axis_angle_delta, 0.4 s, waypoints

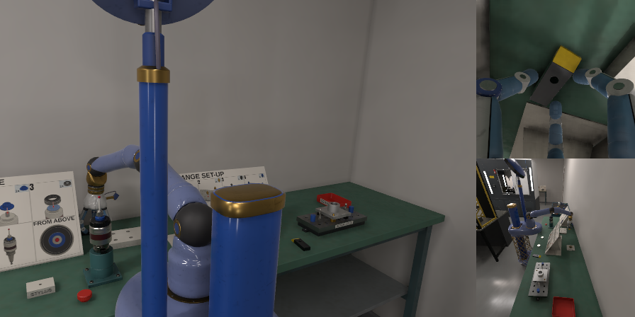R 693 135 24, 4 8 -100, -99 17 -2, 51, tips 0 -34 146, 29 17 147, -29 17 146. Base. Camera -692 369 641, 82 -53 -23, -53 -85 5

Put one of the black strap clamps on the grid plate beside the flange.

position: 0.0 0.0 -0.7; rotation: 0.18 -0.97 -0.16 0.1; gripper: 5.1; thumb: 0.0 0.0 0.0; index: -0.1 -0.1 0.0; middle: 0.1 0.0 0.0
base: 0.0 0.0 0.0
